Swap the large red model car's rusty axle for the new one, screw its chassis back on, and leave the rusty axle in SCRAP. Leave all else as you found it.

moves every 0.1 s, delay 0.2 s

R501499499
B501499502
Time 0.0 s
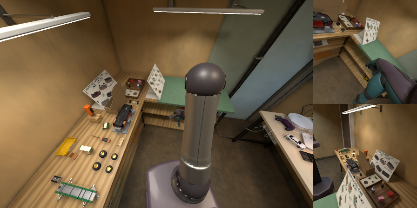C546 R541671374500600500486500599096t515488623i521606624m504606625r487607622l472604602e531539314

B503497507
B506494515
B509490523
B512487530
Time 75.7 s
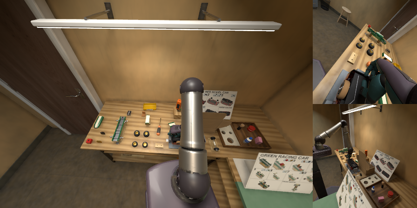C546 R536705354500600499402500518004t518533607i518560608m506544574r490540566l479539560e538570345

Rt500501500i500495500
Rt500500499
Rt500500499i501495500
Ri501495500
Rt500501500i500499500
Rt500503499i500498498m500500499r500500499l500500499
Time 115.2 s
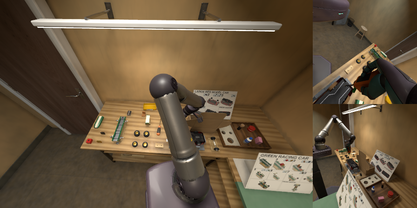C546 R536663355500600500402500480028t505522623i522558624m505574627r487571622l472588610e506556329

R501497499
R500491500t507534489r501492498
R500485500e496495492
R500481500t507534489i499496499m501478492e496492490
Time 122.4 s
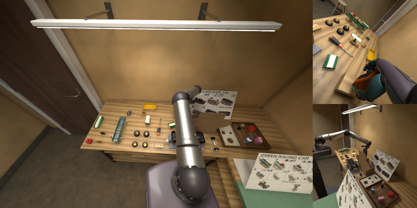C546 R555687424503600506401502516060t515509624i521584625m504585625r487585621l472589609e533599355

R501499502498516502500l500498500
R501500501498516502500l500498500
R501500501498515502500l500499500
R500499501498514502500
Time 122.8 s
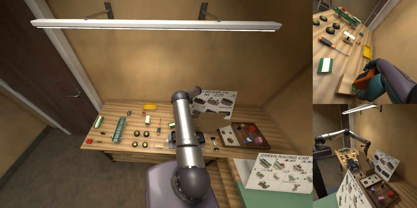C546 R555687424502600503406501534060t515509624i521584625m504585625r487585621l472588609e532597355

R500499501499510501500
R500499500
R500499499500502500500
hold
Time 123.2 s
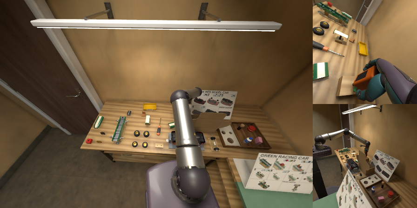C546 R555687425500600500413500548060t515509624i521584625m504585625r487585621l472587609e531596355

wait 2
R499499501t500505500i500495500m500495500r500495500l500495500
R498499502
R498500502t500505500i500495500m500495500r500495500l500495500
Rt500504500i500495500m500495500r500495500l500495500
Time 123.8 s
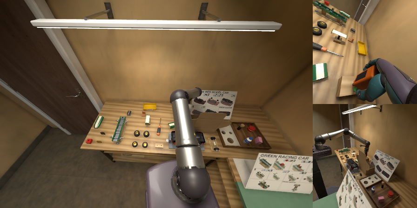C546 R555687425500600500413500550059t515510624i521583625m504584625r487584621l472586609e530595355

Rt500504500i500495500m500495500r500495500l500495500
Rt500504500i500495500m500495500r500495500l500495500
Rt500504500i500495500m500495500r500495500l500495500
Rt500504500i500496500m500495500r500496500l500495500
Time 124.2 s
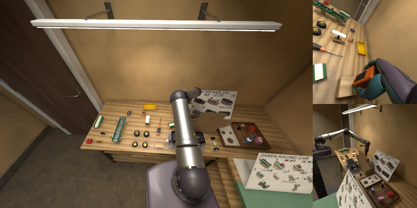C546 R554687426500600500413500550046t515516624i521576625m504577625r487577621l472579609e530596355

Rt500504500i500496500m500495500r500496500l500495500
Rt499500500i499500500m500499500r500495500l500496500
Rt501513498i499494499m500498499
Rt502526494i499488497m500495498
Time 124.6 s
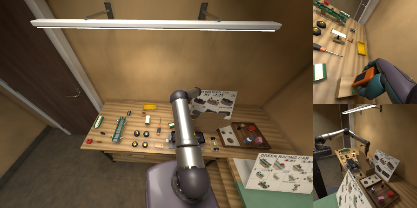C546 R554687426500600500413500550039t515518624i521572625m504572626r487572621l472573609e530596355

Rt503535489i500483496m500492497r501496499
Rm500491497
Rt502534489i500481495m501489497r501495499l500497500
Ri499480495
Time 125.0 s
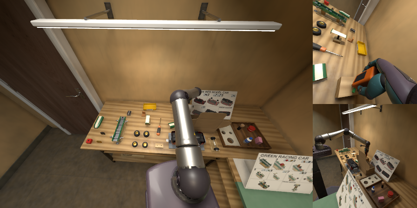C546 R554687426500600500413500550036t516521624i521572625m504572625r487570622l472570609e530596355

Rt501533489
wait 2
R500484499
R500468499
R500451499
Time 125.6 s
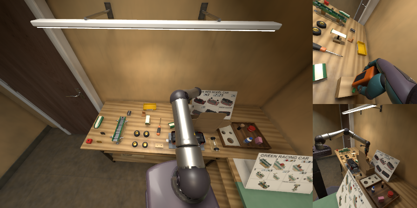C546 R554687426500600500413500550036t516521624i521572625m504572625r487570622l472567609e530596355

R499445497
R498449487500499500500
R496458475500498500500
R493466458500497500500
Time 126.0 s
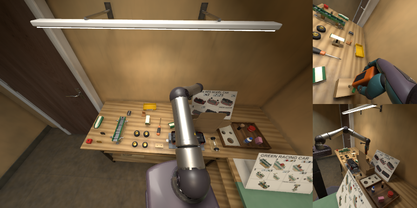C546 R554675426500600500413500550036t516521624i521572626m504571625r487570622l472567609e529589353

R491471446500496500500
R491473438500496500500
R492476434499496500500
R494479432499495500500e480464472
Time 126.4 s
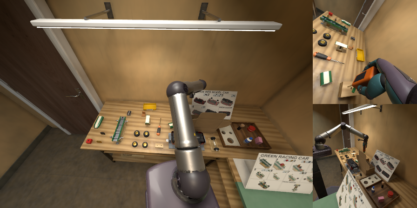C546 R553663415500600501412500548036t516521624i521572626m504571625r487570622l472567609e523575347

R497481432499495500500
R500482432499495500500
R504484431499495500500
R511487432499495500500t500533489
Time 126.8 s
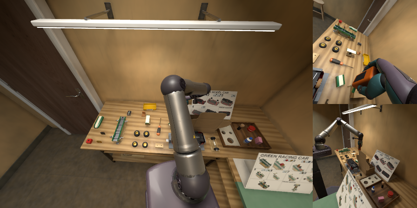C546 R550655393500600501410500543036t516521624i521572626m504571625r487570622l472567609e516562337

R518490433500496500500
R526495436500496500500
R533499438499495500500
R539505442499495500500
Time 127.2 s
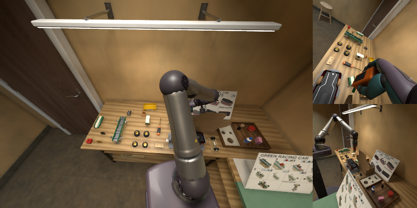C546 R552651373500600500408500539036t516521624i521572626m504571625r487570622l472567609e515552328

R543510445499495500500
R545515448499496500500
R546518450499496500500e539517521
R545521450499495500500
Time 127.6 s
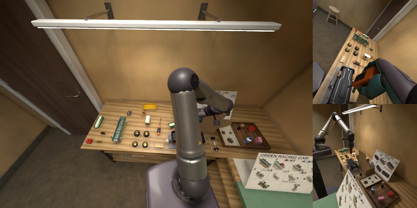C546 R564652351500600501406500533036t516521624i521572626m504571625r487570622l472567609e523550327

R545522450500495500500
R544524451500495500500
R543525451500496500500
R542526451500496500500
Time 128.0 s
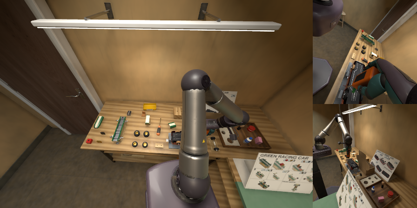C546 R579659334500600500404500528036t516521624i521572626m504571625r487570622l472567609e537556334

R541527451500496500500
R540528451500495499500
R540529452499495499500
R539530452499495499500
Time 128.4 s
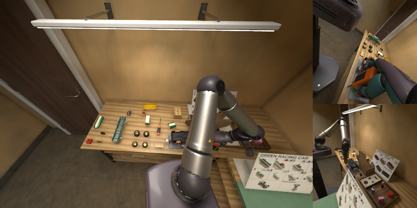C546 R593668318499600500403499524036t516521624i521572626m504571625r487570622l472567609e555564337

R538531452500496500500
R537532451500496500500
R536533451500496500500
R535535452500495499500
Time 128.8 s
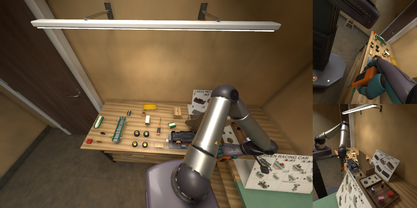C546 R606679302500600500402500518036t516521624i521572626m504571625r487570622l472567609e574575336

R533536453500495499500
R531538453500495499500
R528541455500496500500
R524545460500496499500
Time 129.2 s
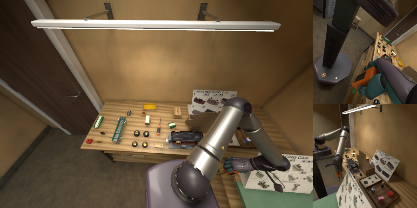C546 R617689288499600500401499514036t516521624i521572626m504571625r487570622l472567609e590588329

R518547468500496499500
R511545480
R504539490
R501525497
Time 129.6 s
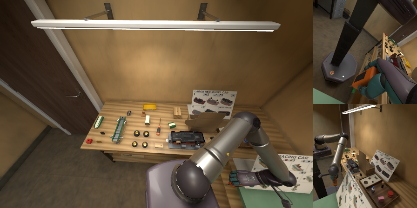C546 R627706273499600500400499508036t516521624i521572626m504571625r487570622l472567609e602602320

hold
R499502500
hold
hold
